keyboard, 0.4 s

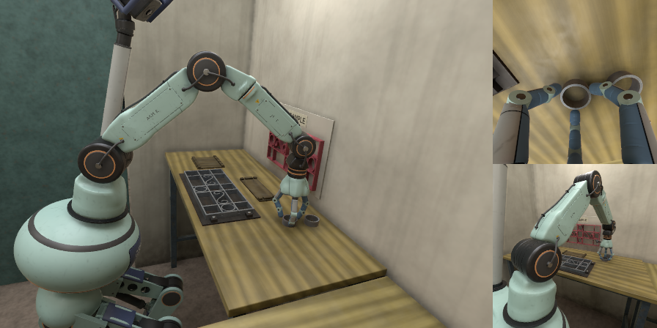R 184 481 843, -1 100 0, 84 1 -54, 50, tips 0 -32 147, 29 17 146, -29 17 146. Base. Camera 507, 3 34 94, 100 -8 0

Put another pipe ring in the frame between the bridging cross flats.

> f3 x21 thumb 0 14 -6 index -17 -10 -7 middle 16 -10 -7
